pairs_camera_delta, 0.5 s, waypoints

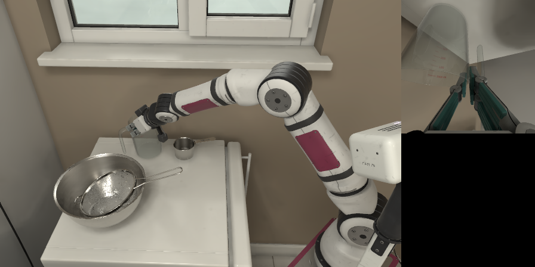R -232 -15 1098, -57 24 79, -60 53 -60, 5. Camera 791, 0 -80 -60

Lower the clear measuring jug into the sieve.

position x=+40 y=+25 z=-28 rotation rx=-0.6 ry=-18.5 rz=-15.2 grip=-5
